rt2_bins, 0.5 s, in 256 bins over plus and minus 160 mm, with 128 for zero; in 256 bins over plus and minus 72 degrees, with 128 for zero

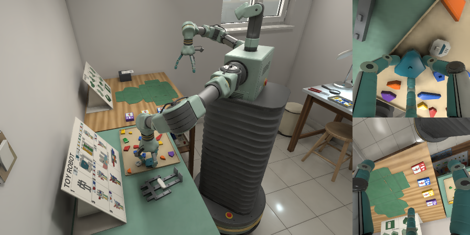R 441 -101 310, 0 0 -100, 0 100 0, 142, tips 0 -82 147, 71 41 147, -71 41 147. L 295 507 19, 0 0 -100, 81 58 0, 48, tips 0 32 147, 28 -16 147, -28 -16 147. Base. Camera -230 1049 748, 47 -70 -54, -83 -55 -1

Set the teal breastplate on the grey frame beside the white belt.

0 128 128 128 128 128 128 0 128 128 128 128 128 128 128 128 128 127 128 140 128 128 128 195 128 128 128 128 128 128 128 128 128 128 128 128
